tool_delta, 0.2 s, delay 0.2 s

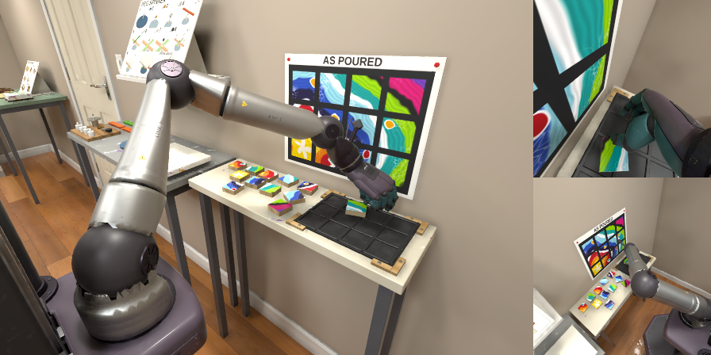R 274 390 620, 22 94 26, 77 0 -64, 23, tips 15 20 124, 15 73 125, 6 43 72, -10 41 63, -21 39 57. Base. Camera 437, -1 45 89, 100 2 0

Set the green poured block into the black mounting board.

R499496499502500496513t500491500i500509500m500500502r500500503l500500503 B500500500
